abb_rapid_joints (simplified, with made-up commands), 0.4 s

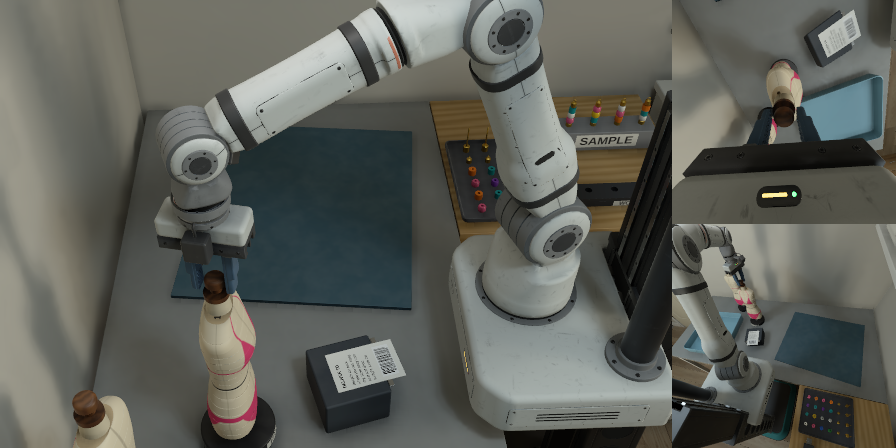R joints -19 16 94 0 70 -58, 539 163 367, 0 0 -100, -97 23 0, 35. Torso joints 538. Base. Camera 404 871 1153, -2 -72 -70, -100 4 0
MoveAbsJ [-18.7,15.8,94.4,0.3,69.9,-58.3], v10, fine, tool0;
g_MoveTo 35.4;
Set_torso [538.1];
Set_base [0.0,0.0,0.0];

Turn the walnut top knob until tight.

MoveAbsJ [-18.7,15.8,94.3,0.3,70.0,-61.2], v10, fine, tool0;
g_MoveTo 15.4;
